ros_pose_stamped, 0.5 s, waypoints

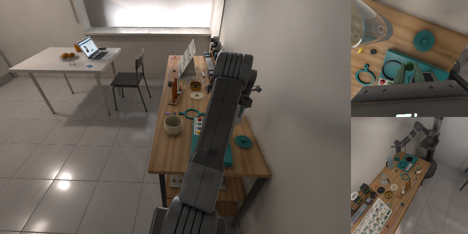R 702 -222 183, 0 0 -100, -88 -48 0, 21. Base. Camera -83 12 780, 76 12 -64, 15 -99 0
pose: {position: {x: 0.7021, y: -0.2216, z: 0.1831}, orientation: {x: 0.860, y: -0.510, z: -0.001, w: 0.000}}
gripper: {position: 0.0206}
base: {forward: 0.0000, left: 0.0000, turn_left: 0.000}

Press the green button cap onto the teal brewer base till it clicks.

pose: {position: {x: 0.7340, y: -0.0730, z: 0.1140}, orientation: {x: 0.915, y: -0.404, z: 0.001, w: 0.000}}
gripper: {position: 0.0000}
